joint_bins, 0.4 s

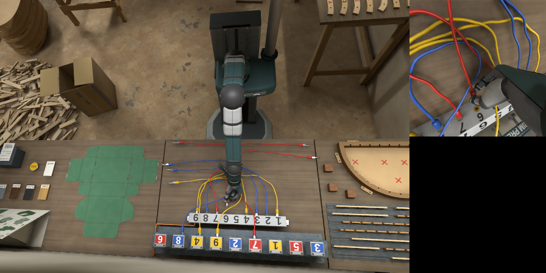R joints 1 53 100 -6 -120, 673 -47 39, 67 -53 -51, 0 69 -72, 1, tips 14 36 124, 19 58 126, 7 45 62. Torso joints 700. Base. Camera 856 31 1388, -37 -14 -92, -5 99 -14

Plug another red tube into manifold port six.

128 129 127 128 128 0 128 125 130 127 132 130 128 128 128 128 128 128 128
